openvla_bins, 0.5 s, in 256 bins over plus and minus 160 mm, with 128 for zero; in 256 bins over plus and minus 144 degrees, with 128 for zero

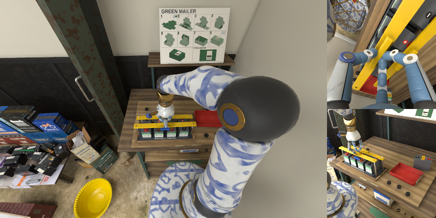R 10 74 649, 0 68 74, -4 -73 68, 7, tips 0 -17 145, 6 6 142, -6 6 142. Base. Camera 1549, 0 -67 -74

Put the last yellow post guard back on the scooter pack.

129 133 135 128 128 128 0 128 128 128 128 128 128 128 128 128 128 128 128
